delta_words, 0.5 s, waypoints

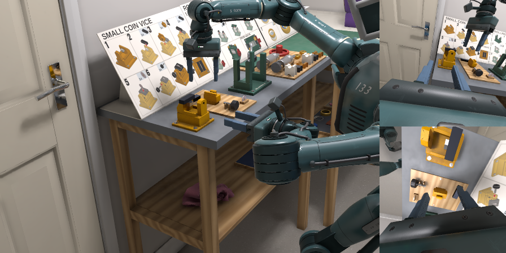R 11 506 1386, 0 100 0, -99 0 14, 68. L 87 547 1154, -79 -1 61, 61 1 79, 46. Base. Camera 621, -3 44 90, 100 6 0

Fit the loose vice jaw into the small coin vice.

R right 25 down 29 away 36 cw 28 L up 1 tipaway 0 B500500500
